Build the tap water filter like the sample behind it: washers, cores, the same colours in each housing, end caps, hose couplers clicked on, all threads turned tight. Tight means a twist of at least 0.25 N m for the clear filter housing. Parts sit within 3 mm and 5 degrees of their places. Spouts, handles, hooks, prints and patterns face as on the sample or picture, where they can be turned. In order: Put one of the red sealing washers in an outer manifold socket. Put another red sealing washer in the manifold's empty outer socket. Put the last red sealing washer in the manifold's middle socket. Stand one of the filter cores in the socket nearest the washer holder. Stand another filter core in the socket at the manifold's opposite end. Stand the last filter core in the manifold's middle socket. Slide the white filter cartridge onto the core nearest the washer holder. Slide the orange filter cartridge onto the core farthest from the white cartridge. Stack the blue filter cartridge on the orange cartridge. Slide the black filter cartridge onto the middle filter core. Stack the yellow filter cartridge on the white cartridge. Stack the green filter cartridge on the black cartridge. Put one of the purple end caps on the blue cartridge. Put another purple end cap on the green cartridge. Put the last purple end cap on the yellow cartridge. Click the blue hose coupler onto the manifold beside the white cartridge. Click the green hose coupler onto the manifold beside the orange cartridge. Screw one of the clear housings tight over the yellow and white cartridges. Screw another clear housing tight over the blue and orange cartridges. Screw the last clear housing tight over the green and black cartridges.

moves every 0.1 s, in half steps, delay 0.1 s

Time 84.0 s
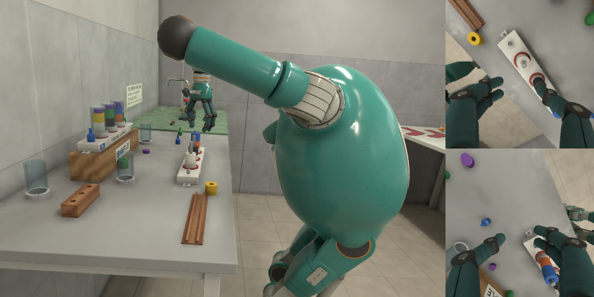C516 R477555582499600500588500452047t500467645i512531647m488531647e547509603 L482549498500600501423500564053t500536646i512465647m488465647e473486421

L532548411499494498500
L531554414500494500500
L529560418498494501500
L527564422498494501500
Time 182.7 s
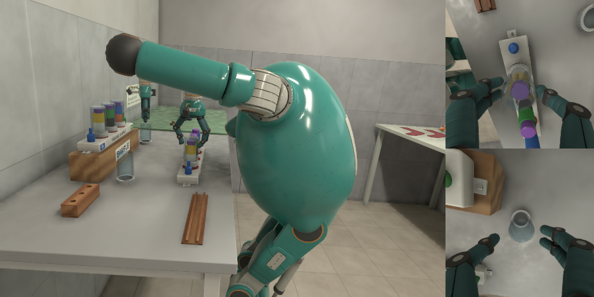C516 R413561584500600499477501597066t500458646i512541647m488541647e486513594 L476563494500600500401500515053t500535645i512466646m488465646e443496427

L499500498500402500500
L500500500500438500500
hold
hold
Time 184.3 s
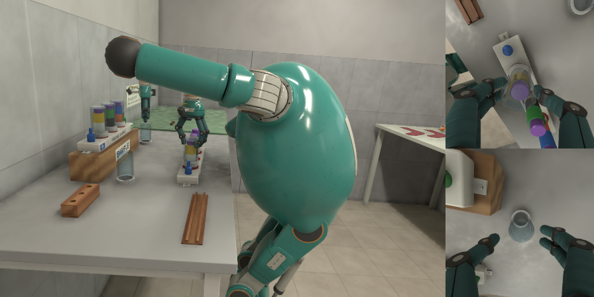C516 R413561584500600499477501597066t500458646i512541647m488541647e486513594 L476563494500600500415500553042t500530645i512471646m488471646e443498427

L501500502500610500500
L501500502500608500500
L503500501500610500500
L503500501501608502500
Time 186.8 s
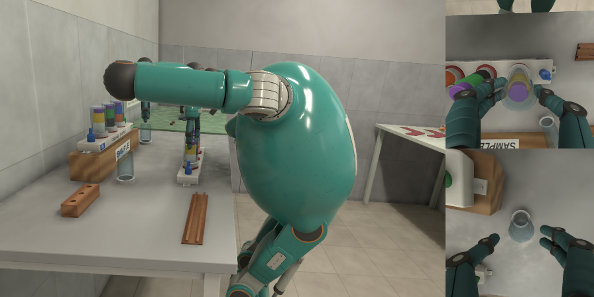C516 R413561584500600499477501597066t500458646i512541647m488541647e486513594 L476564494500600500492500400042t500529645i512471646m488471646e441511427

L502500499500468500500t500501500i500499500m500499500
L502500499500444500500t500502500i500497500m500497500
L502500499500420500500t500503500i500496500m500496500
L500500500500404500500
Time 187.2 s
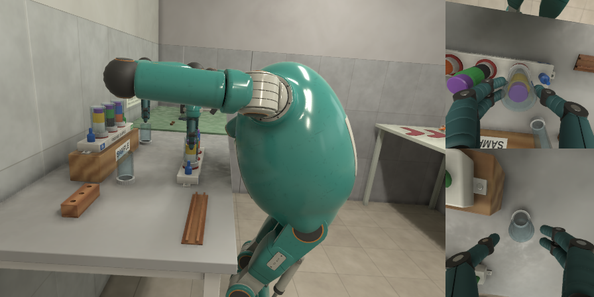C516 R413561584500600499477501597066t500458646i512541647m488541647e486513594 L476564494500600500508500400045t500532645i512469647m488469646e441509427

L501500502500396500500t500502500e501488502
L501500502500394500500t500502500
L501500502500396500500i500499500
L500500500500396500500m500499500
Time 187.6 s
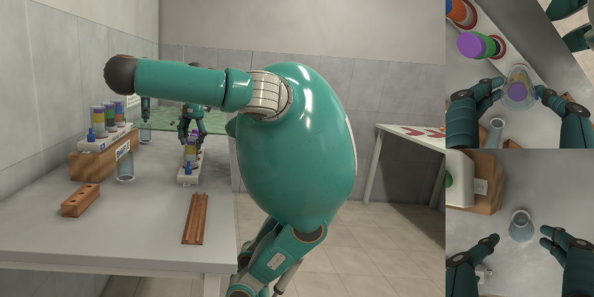C516 R413561584500600499477501597066t500458646i512541647m488541647e486513594 L477564494499600500577500437051t500535645i512466647m488466646e441508428

L500500500500396500500e502486499
L499500503500396500500
L499500503500396500500
L501502502502396499500
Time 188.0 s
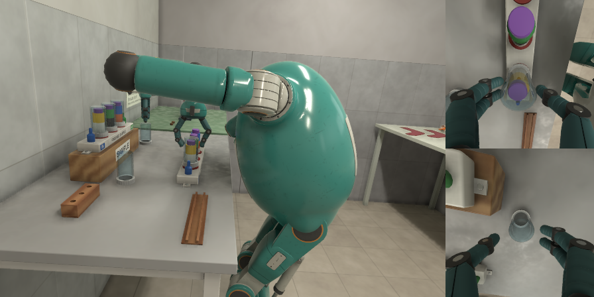C516 R413561584500600499477501597066t500458646i512541647m488541647e486513594 L477564494499600500600501499053t500535645i512466647m488465646e442505428

L498500501500396500500e501486497
L498498501500394500500
L498498501500396500500
L500500500500396500500
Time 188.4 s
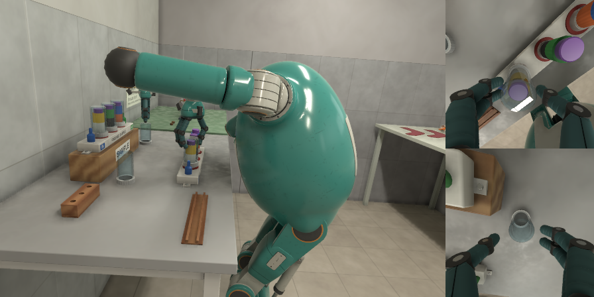C516 R413561584500600499477501597066t500458646i512541647m488541647e486513594 L476564494500600500565500576053t500535645i512466647m488465646e442503428

L500500500500396500500e501484497
L500500500500394500500
L498500501500394500500
L497500499500396500500
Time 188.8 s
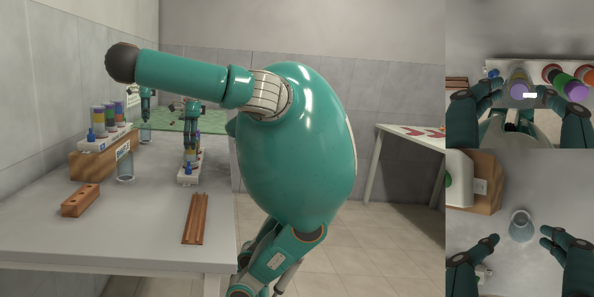C516 R413561584500600499477501597066t500458646i512541647m488541647e486513594 L476564494500600500493500600053t500535645i512466647m488465646e442501428

L497500499500396500500e502488499
L499500498500396500500
L499500498500396500500
L500500500500396500500e503486501
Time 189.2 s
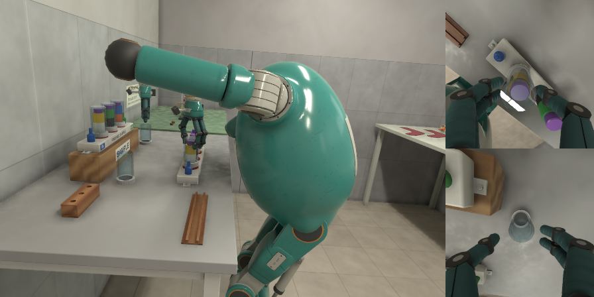C516 R413561584500600499477501597066t500458646i512541647m488541647e486513594 L476564494499600500425500567053t500535645i512466647m488465646e443499428

L500500500500396500500
L499500498500396500500
L501500497502394499500e503488493
L502500499502402499500
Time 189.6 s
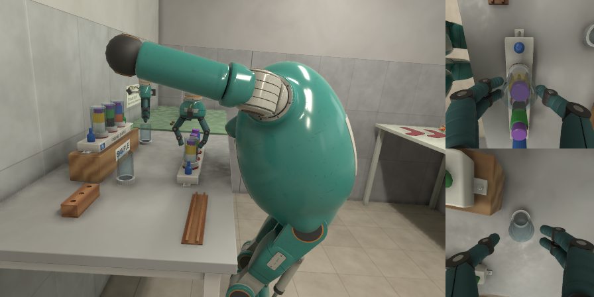C516 R413561584500600499477501597066t500458646i512541647m488541647e486513594 L476564494499600500400499495053t500535645i512466647m488465646e443497427

L502500499499438498500
hold
hold
L500500500500500500500
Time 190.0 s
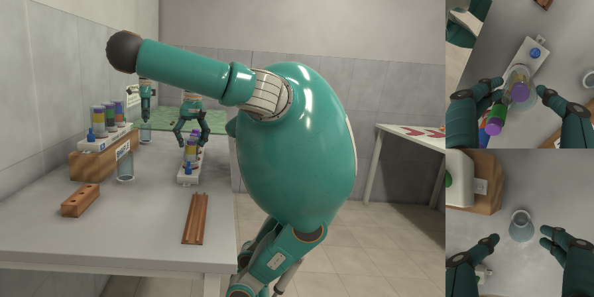C516 R413561584500600499477501597066t500458646i512541647m488541647e486513594 L476564494500600500413500451053t500535645i512466647m488465646e443495427

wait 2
L500500500500504500500t500496500i500504500m500504500
L500500500500506500500t500495500i500505500m500505500
L500500500500506500500i500505500
L500500500500514500500t500495500i500505500m500505500
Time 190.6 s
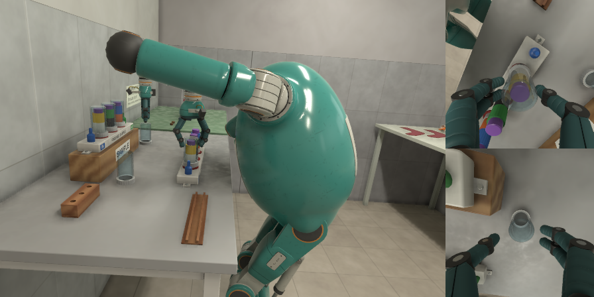C516 R413561584500600499477501597066t500458646i512541647m488541647e486513594 L476564494500600500412500452048t500533645i512468647m488468646e443495427

L498500501500550500500t500501500i500505500m500499500
L498500501501588502500t500497500i500502500m500502500e499508503
L499500503501604502500t500490497i500507498m500507498
L501500502500608500500t500482495i500512496m500513497
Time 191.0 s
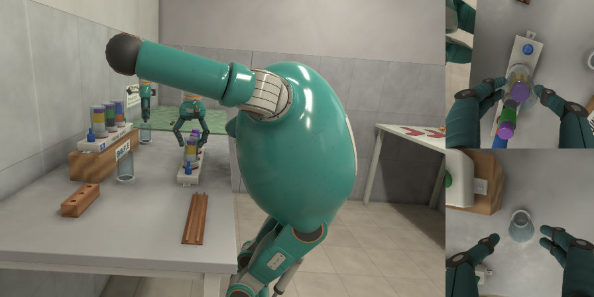C516 R413561584500600499477501597066t500458646i512541647m488541647e486513594 L476564494500600500401500486046t500532646i512470647m488469647e443496427

L501502502500610500500t500481494i500515496m500514496
L501500502500610500500t500481495m500514497e498508501
L501500502500610500500
L501500502500610500500m500514497
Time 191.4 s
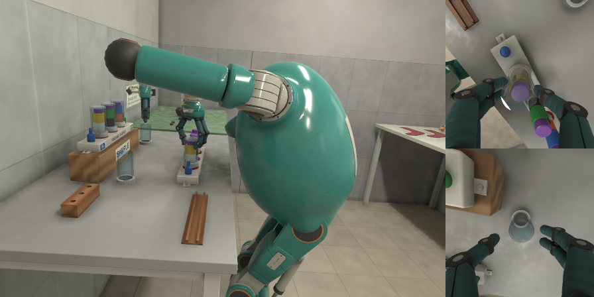C516 R413561584500600499477501597066t500458646i512541647m488541647e486513594 L476564494500600500421500561042t500530645i512471646m488470646e443499427

L501500502500610500500
L501500502500610500500e498508501
L503500501500610500500
L503500501500610500500
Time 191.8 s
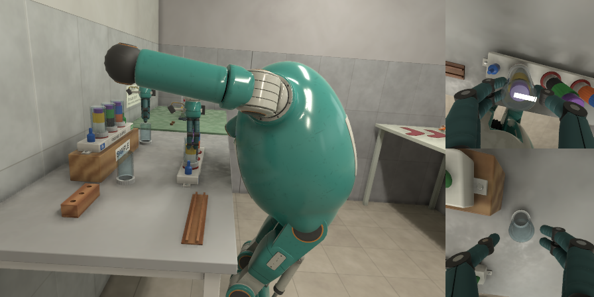C516 R413561584500600499477501597066t500458646i512541647m488541647e486513594 L476564494500600499490501600042t500530645i512471646m488470646e442501428

L503500501500610500500
L503500501502610499500e499508498
L502500499502610499500
L502500499500610500500
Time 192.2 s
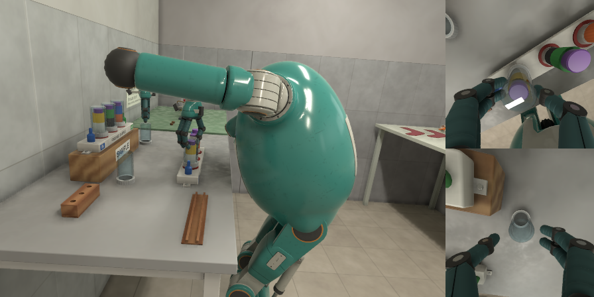C516 R413561584500600499477501597066t500458646i512541647m488541647e486513594 L476564494500600500565500576042t500530645i512471646m488470646e442504428

L502500499500608500500
L502500499500610500500
L502500499500610500500e499506498
L502500499500610500500
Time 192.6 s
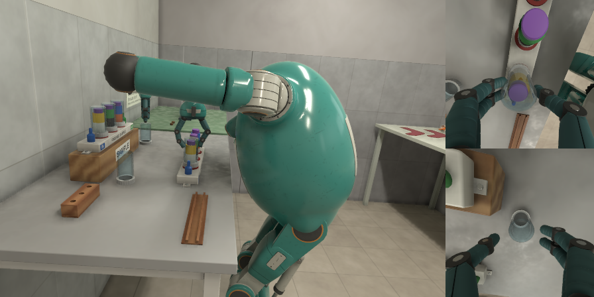C516 R413561584500600499477501597066t500458646i512541647m488541647e486513594 L476564494500600500599500515042t500530645i512471646m488470646e442507428

L502500499500608500500
L499500498500610500500
L499500498500610500500
L500500500500610500500e499504498
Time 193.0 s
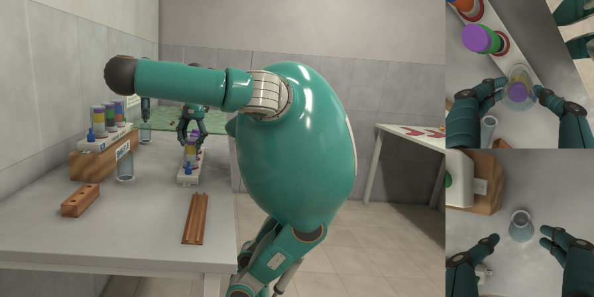C516 R413561584500600499477501597066t500458646i512541647m488541647e486513594 L476564494500600500573500432042t500530645i512471646m488470646e441508428

L500500500500608500500
L500500500500602500500
L500500500500566500500
L500500500500524500500
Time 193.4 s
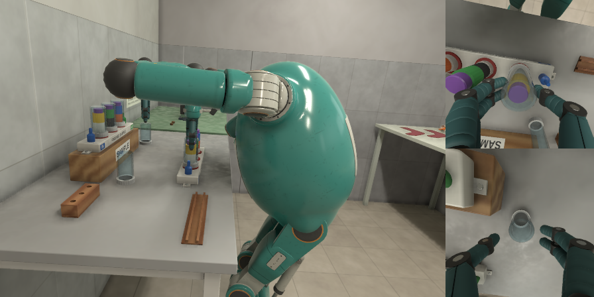C516 R413561584500600499477501597066t500458646i512541647m488541647e486513594 L476565494500600500502500400042t500530645i512471646m488470646e441510427

hold
hold
L500500500500496500500t500486497i500512498m500511498
L500500500500490500500t500495499i500504499m500504499
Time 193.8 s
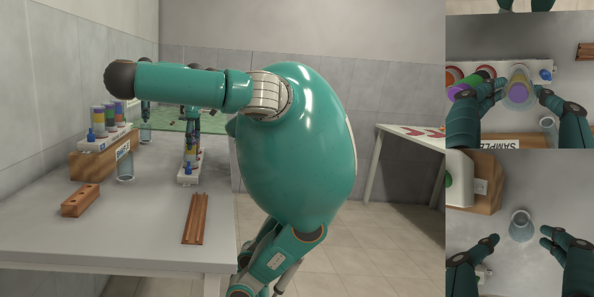C516 R413561584500600499477501597066t500458646i512541647m488541647e486513594 L476565494500600500492500400042t500530645i512471646m488470646e441510427

L500500500500470500500t500501500i500499500m500499500
L502500499500444500500t500502500i500498500m500498500
L502500499500420500500t500503500i500497500m500497500e500488500
L500500500500404500500t500503500i500496500m500497500
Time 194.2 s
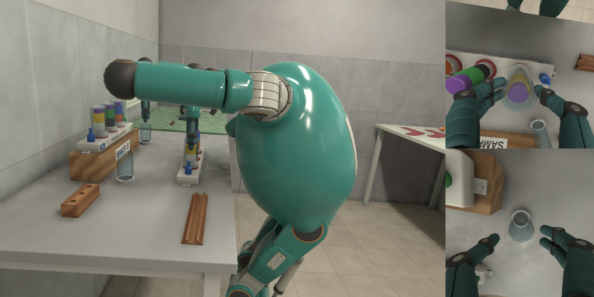C516 R413561584500600499477501597066t500458646i512541647m488541647e486513594 L476565494500600500515500401046t500532645i512469647m488468646e441510427

L500500500500396500500t500503500
L501500502499396498500m500499500
L501500502499396498500e501488502
L501500502500394500500t500501500i500499500
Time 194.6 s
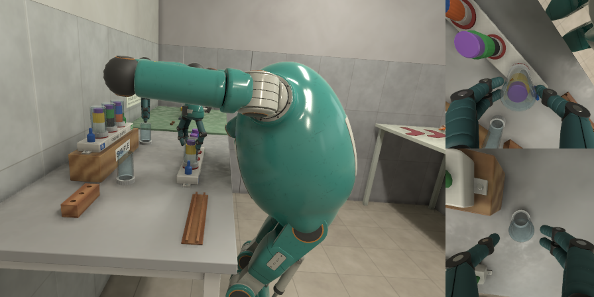C516 R413561584500600499477501597066t500458646i512541647m488541647e486513594 L476565494499600500571500429052t500534645i512466647m488466646e441508428

L501500502501396502500t500501500
L501500502500396500500
L498500501500396500500e502488499
L498500501500396500500
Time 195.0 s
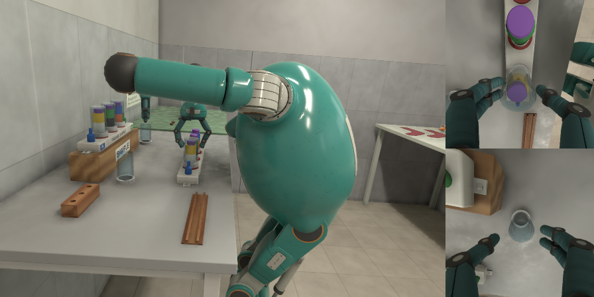C516 R413561584500600499477501597066t500458646i512541647m488541647e486513594 L477565494500600500600500508053t500536645i512465647m488466646e442507428

L498500501500396500500
L500500500500394500500e500490500
L498500501500396500500
L498500501500396500500
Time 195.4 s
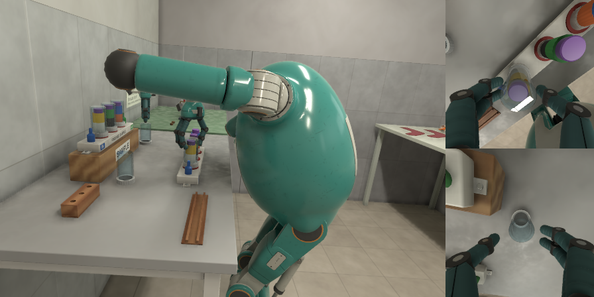C516 R413561584500600499477501597066t500458646i512541647m488541647e486513594 L476565494500600500565500576053t500536645i512465647m488466646e442504428

L498500501500396500500e503486501
L500500500500394500500
L500500500500396500500
L500500500500396500500
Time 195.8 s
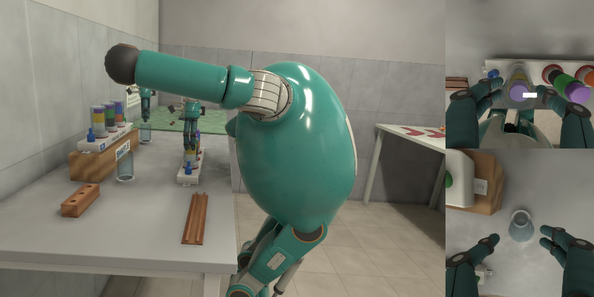C516 R413561584500600499477501597066t500458646i512541647m488541647e486513594 L476565494500600500493500600053t500536645i512465647m488466646e442502428

L497500499500394500500e502486499
L499500498500396500500
L499500498500396500500
L500498500500396500500
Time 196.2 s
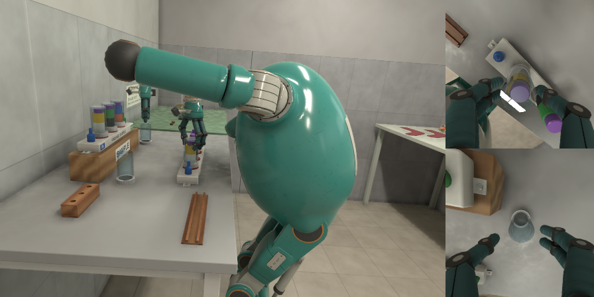C516 R413561584500600499477501597066t500458646i512541647m488541647e486513594 L476565494500600500426500567053t500536645i512465647m488466646e442500428

L499500498500396500500e503486498
L499500498500394500500
L501500497500396500500
L502500499499404498500
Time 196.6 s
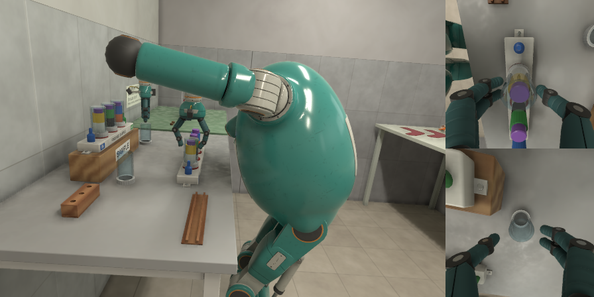C516 R413561584500600499477501597066t500458646i512541647m488541647e486513594 L476564494499600500400499495053t500536645i512465647m488466646e443497427

L500500500500438500500e502490503
L500500500500478500500
L500500500500496500500
hold
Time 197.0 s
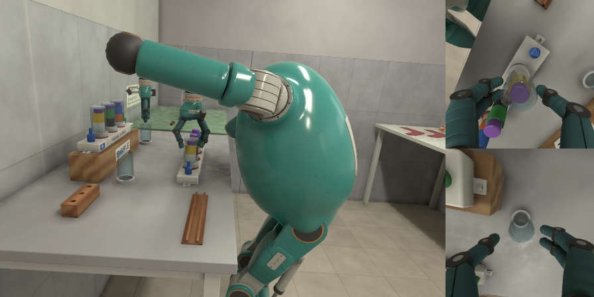C516 R413561584500600499477501597066t500458646i512541647m488541647e486513594 L476565494500600499413499451053t500536645i512465647m488466646e443496427

hold
L500500500500504500500t500496500i500504500m500504500
L500500500500506500500t500495500i500505500m500505500
L500500500500508500500t500495500i500505500
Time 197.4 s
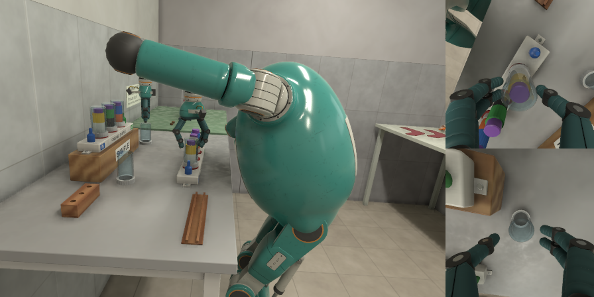C516 R413561584500600499477501597066t500458646i512541647m488541647e486513594 L476565494500600500413499451052t500535645i512466647m488466646e443496427

L500500500500514500500t500495500i500505500m500505500
L500500500500550500500t500499500i500501500m500501500
L500500500500588500500t500493498i500506499m500505499
L501502502500606500500t500486496i500511497m500510497
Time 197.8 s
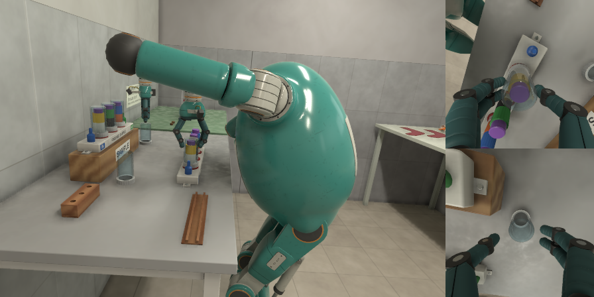C516 R413561584500600499477501597066t500458646i512541647m488541647e486513594 L476564494500600500408500460045t500532646i512469647m488470647e443496427

L501502502500610500500t500481494i500515496m500514496e498508501
L501500502500612500500m500513497
L501500502500610500500t500481495i500515497m500514497
L501500502500610500500
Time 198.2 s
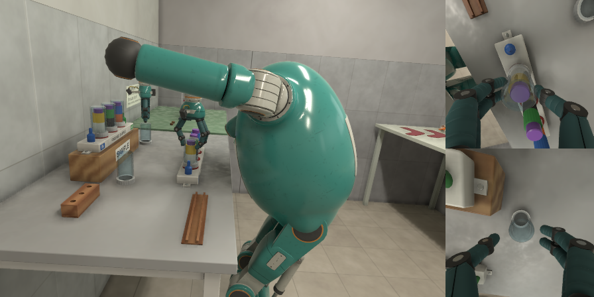C516 R413561584500600499477501597066t500458646i512541647m488541647e486513594 L476565494500600500407500536043t500530645i512470646m488471646e443499428

L501500502500610500500
L501500502500610500500e498506501
L503500501500610500500
L503500501500610500500
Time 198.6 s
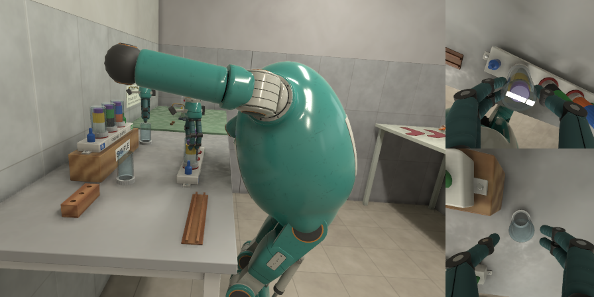C516 R413561584500600499477501597066t500458646i512541647m488541647e486513594 L476565494500600499472501596042t500530645i512470647m488471646e442501428

L502500499502612499500
L502500499502612499500
L502500499500610500500e499504498
L502500499500610500500
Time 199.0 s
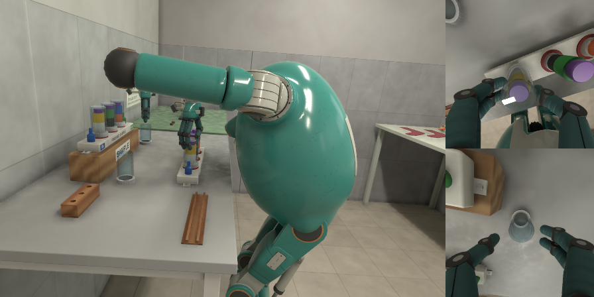C516 R413561584500600499477501597066t500458646i512541647m488541647e486513594 L476565494500600500551500586042t500530645i512470647m488471646e442504428

L502500499500610500500
L502500499500612500500
L502500499500604500500
L500500500502578499500
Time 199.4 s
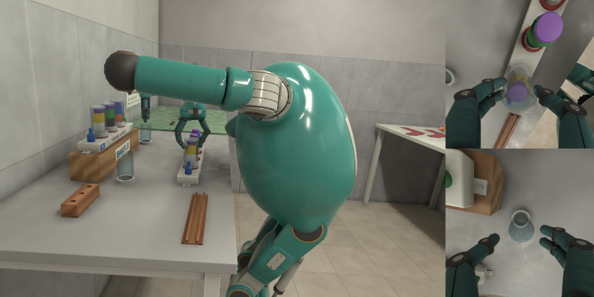C516 R413561584500600499477501597066t500458646i512541647m488541647e486513594 L477565494500600499595500532042t500530645i512470647m488471646e442506428

L500500500502550499500
L500500500500534500500e500496500
L501500502500530500500
L501500502500530500500
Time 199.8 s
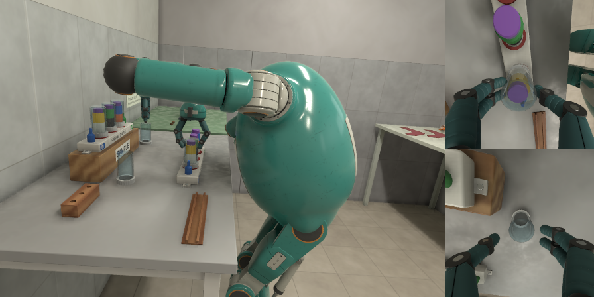C516 R413561584500600499477501597066t500458646i512541647m488541647e486513594 L476565494500600500598500478042t500530645i512470647m488471646e442507428

L500500500500530500500
L500500500500530500500
L500500500500530500500
L500500500500530500500
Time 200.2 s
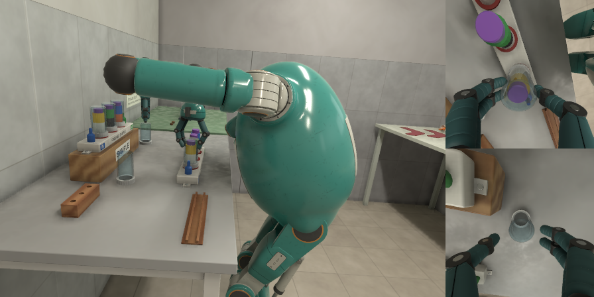C516 R413561584500600499477501597066t500458646i512541647m488541647e486513594 L476565494500600500592500460042t500530645i512470647m488471646e441507428

L501500502500530500500
L503500501500524500500
L500500500500500500500
hold
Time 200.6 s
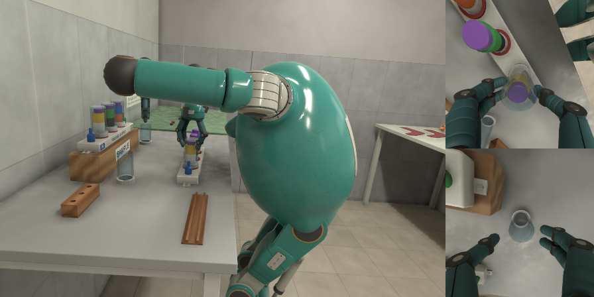C516 R413561584500600499477501597066t500458646i512541647m488541647e486513594 L476565494499600500582500442042t500530645i512470647m488471646e441508427

hold
hold
hold
R500502500t500501500i500499500m500499500 Lt500483495i500515496m500513497
R498516501t500505500i500495500m500495500 Lt500492498i500507498m500506499
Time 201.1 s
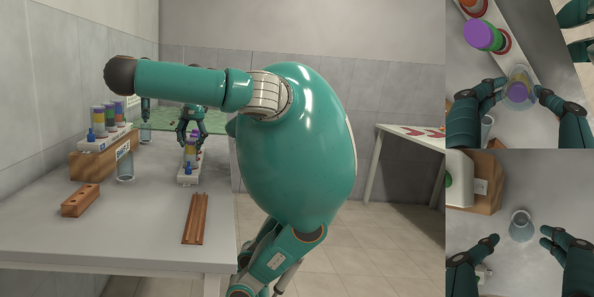C516 R413561584500600499477501597066t500458646i512541647m488541647e486513594 L476565494499600500583500444042t500530645i512470647m488471646e441508427

R499532503 L501498502t500501500i500500501m500499500
R499542503t500505500i500495500m500495500 L501496502t500502500i500498500m500498500
R501542502t500505500i500495500m500495500 L501492502t500502500i500497500m500497500
R500534500t500505500i500495500m500495500 L500480500t500503500i500496500m500497500
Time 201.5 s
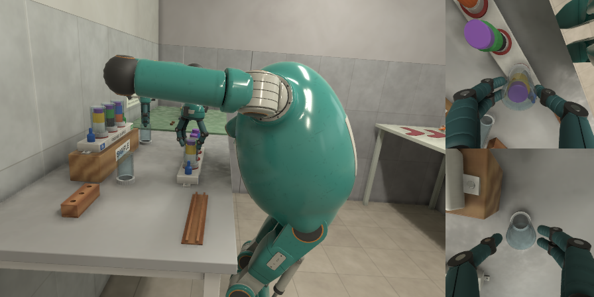C516 R412567585500600499477501597057t500462646i512537647m488537647e486516594 L476565494499600500583500444046t500532645i512468647m488470646e441508427

R500518500t500505500i500495500m500495500 L499468498t500508500i500492500m500492500
Rt500505500i500495500m500495500 L492454496500492500500t500510500i500492500m500491500
R500502500t500505500i500495500m500495500 L480444492500482500500
Rt500502500i500495500m500499500 L455448480500460500500t500504500
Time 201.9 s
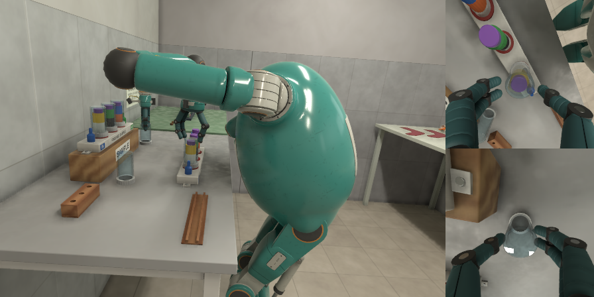C516 R412571585500600499477501597046t500468646i512531647m488531647e486518594 L475557493500600500585500447062t500540645i512461647m488461647e442504427

R500500500t500504499i500498499m500497499 L431460469500440500500m500498500
R502490499t500511497i500493498m500492498 L413476460499430498500e518480430
R505474497500494500500t500518495i500488497m500486497 L405490455499428498500
R517454489500478500500t500520494i500486496m500485496 L405502455500426500500
